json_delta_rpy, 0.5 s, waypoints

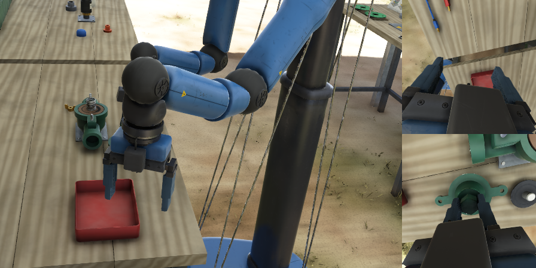R 448 -97 100, 20 -5 -98, -26 -97 0, 33. L 628 458 269, 3 1 -100, 78 -62 1, 94. Camera 910 1146 810, -44 -76 -48, -89 45 9

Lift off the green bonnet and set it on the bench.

{"right": {"position": {"x": -2.4, "y": 7.6, "z": -36.6}, "rotation": {"roll": 0.1, "pitch": 0.0, "yaw": 0.3}, "grip": 0.60}, "left": {"position": {"x": -0.3, "y": 0.1, "z": 0.1}}}
